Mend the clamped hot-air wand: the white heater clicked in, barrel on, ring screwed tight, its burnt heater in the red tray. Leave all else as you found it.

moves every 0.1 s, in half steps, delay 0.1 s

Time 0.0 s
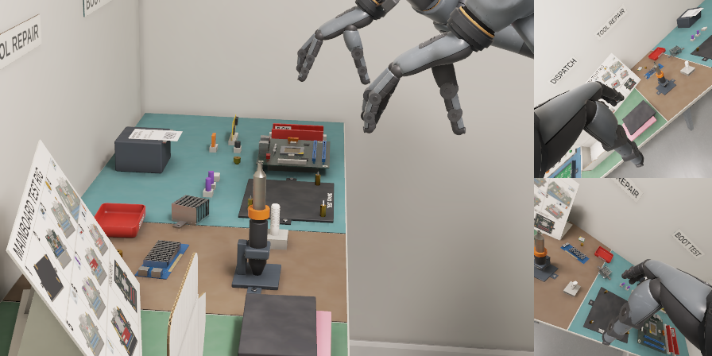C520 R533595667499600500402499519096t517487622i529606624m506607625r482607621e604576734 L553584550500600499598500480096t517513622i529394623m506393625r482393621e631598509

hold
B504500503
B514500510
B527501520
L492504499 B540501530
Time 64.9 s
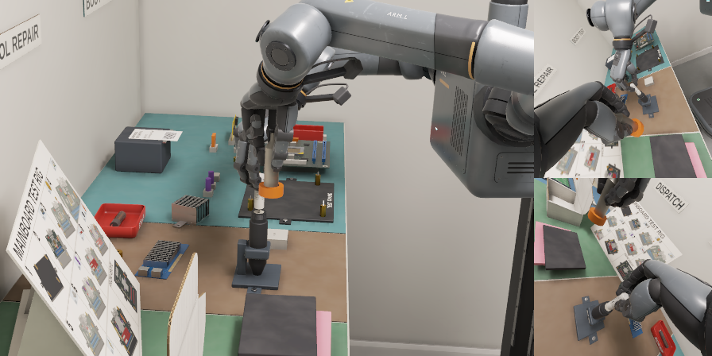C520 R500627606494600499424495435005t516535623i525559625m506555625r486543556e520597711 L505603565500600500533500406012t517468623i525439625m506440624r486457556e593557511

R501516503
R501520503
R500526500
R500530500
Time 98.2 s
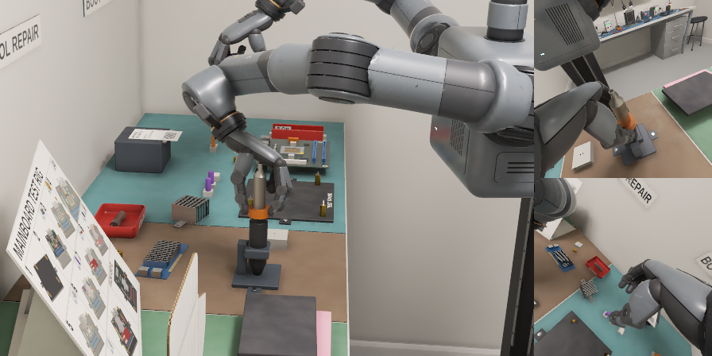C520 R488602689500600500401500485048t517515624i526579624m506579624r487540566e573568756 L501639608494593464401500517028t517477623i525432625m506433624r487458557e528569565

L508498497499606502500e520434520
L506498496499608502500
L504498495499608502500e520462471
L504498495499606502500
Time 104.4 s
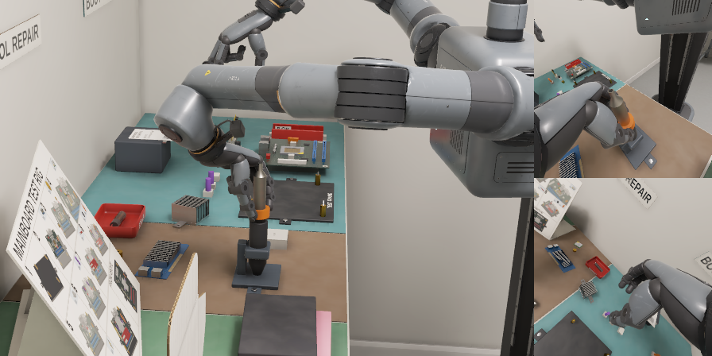C520 R488602689500600500401500485048t517515624i526579624m506579624r487540566e573568756 L500639608532593481448500415029t517476623i526431624m506431625r487459559e534573544

L509502504497596501500m500511496r500499499e474506569
L511502504497596501500e482500559
L510502502497596501500e488472560
L510500502500594500500e497442559
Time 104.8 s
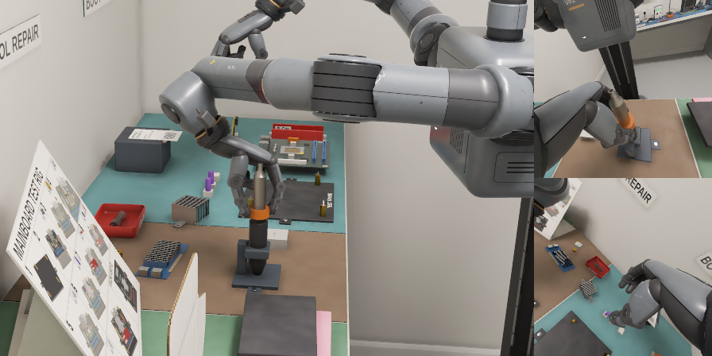C520 R488603689500600500401500485048t517515624i526579624m506579624r487540566e573568756 L500639608511593465404500471029t517477624i525432624m506432624r487458557e528575559

L508500501499594502500e508420557
L509500499499594502500e513426544
L507498498499590502500e518434531
L506500496499582502500e518448513
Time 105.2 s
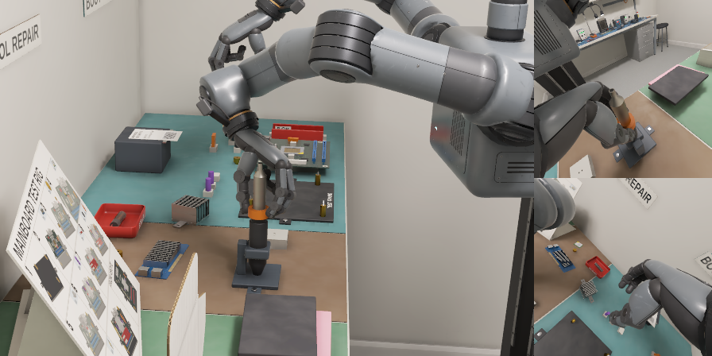C520 R488602689500600500401500485048t517515624i526579624m506579624r487540566e573568756 L501640608485593466409500540029t518477624i526431624m506432624r487458557e529561570

L506498496499570502500
L503498497500558500500
L501500496500548500500t499476493m500509497r500499499
L500498496499540502500
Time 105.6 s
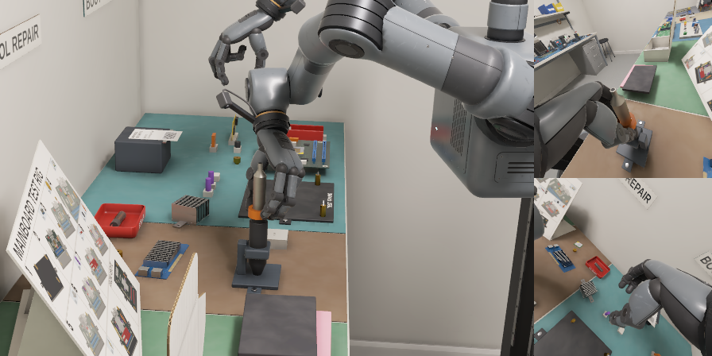C520 R488602689500600500401500485048t517515624i526579624m506579624r487540566e573569756 L501640608470593479442500581028t519477624i526430624m506433624r487458557e532553570

L499498497499528502500e507484492
L498498499500518500500
hold
hold
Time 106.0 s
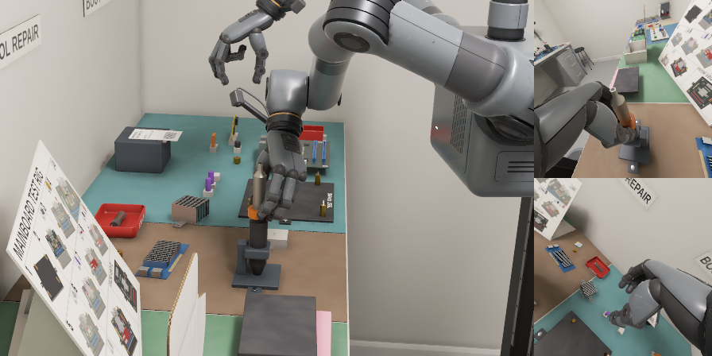C520 R488602689500600500401500485048t517515624i526579624m506579624r487540566e573568756 L501640608466593485461500592028t519476624i526430624m506433624r486457556e533550568

hold
L498498499499516502500t499469489i499516496m500512495
L499498497499530502500t500467488i499517496m500513495
L499498497500536500500t500467487i499518495
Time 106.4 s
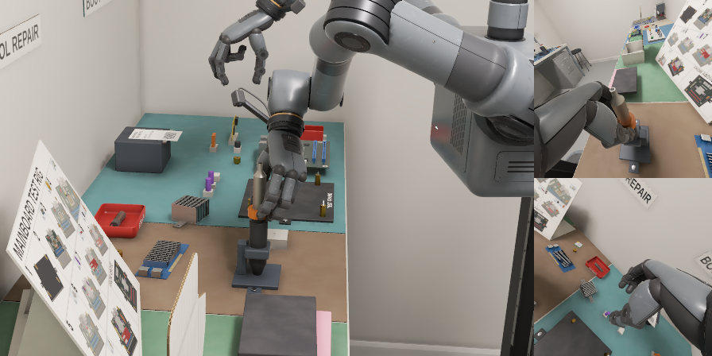C520 R488602689500600500401500485048t517515624i526579624m506579624r487540566e573568756 L501640608465593487466500594028t519476624i526430624m506433624r486457556e534550568

L497498497500534500500
L497498497501522503500
L498498499
Lt497467487
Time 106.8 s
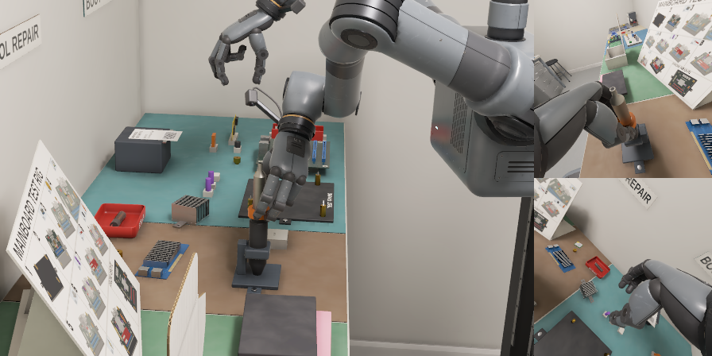C520 R488602689500600500401500485048t517515624i526579624m506579624r487540566e573568756 L502640607463593495487500599027t520476624i526430624m506434623r486457556e535548564

L498498499500502500500
hold
hold
hold
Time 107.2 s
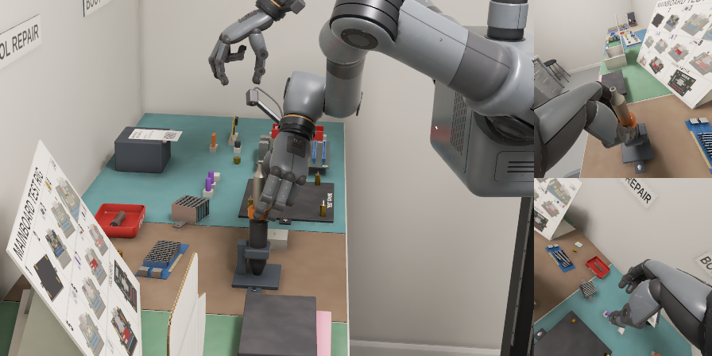C520 R488602689500600500401500485048t517515624i526579624m506579624r487540566e573568756 L502640607463593495487500599027t520476624i526430625m506434623r486457556e535548564

Lt497483495i499509498m500506498
L496498499t501500500i500501500m500501500
Lt500501500i500499500m500499500
Lt500501500i500498500m500498500
Lt499501500i500498500m500498500
L497500501t500502500i500497500m500498500
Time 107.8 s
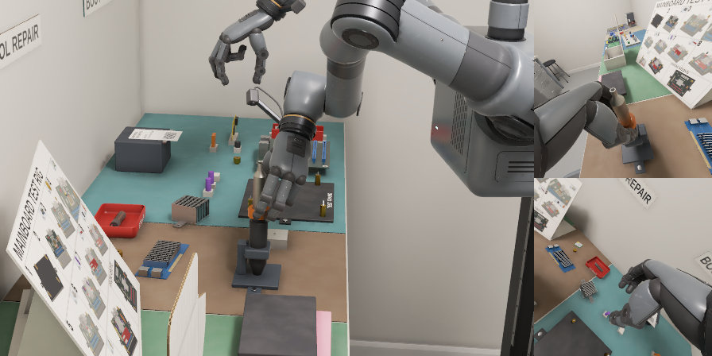C520 R488602689500600500401500485048t517515624i526579624m506579624r487540566e573568756 L501640607463593495488500599032t521479624i526428625m506432623r486457556e535548564

Lt498508500i501492500m500491501r500502504
Lt498512500i501487500m500483501r500503506
Lt497515500i502484500m500477500r500502507
Lt498513500i501487500m500484500r500501506
